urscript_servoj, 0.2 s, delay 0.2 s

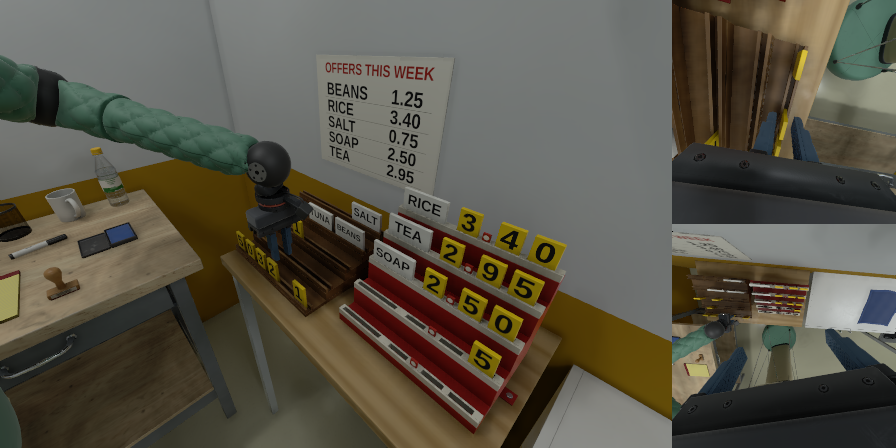R joints 136 49 -108 108 -57 98 -123, 654 -229 678, 0 0 -100, 0 -100 0, 110. L joints 70 46 -97 119 66 -78 -31, 600 142 63, 0 0 -100, -95 30 0, 22. Torso joints 890. Camera 199 -256 474, 72 45 -53, 51 -86 -3
servoj([2.3748, 0.8477, -1.8854, 1.8877, -0.9931, 1.7033, -2.1462]) # right
rq_move(0) # right
servoj([1.2161, 0.8071, -1.6978, 2.0854, 1.1542, -1.3635, -0.5401]) # left
rq_move(204) # left
set_torso([0.890])

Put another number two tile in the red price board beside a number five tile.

servoj([2.3733, 0.8469, -1.8863, 1.8868, -0.9943, 1.7027, -2.1470]) # right
servoj([1.2048, 0.8663, -1.7229, 2.0646, 1.1379, -1.3142, -0.6035]) # left
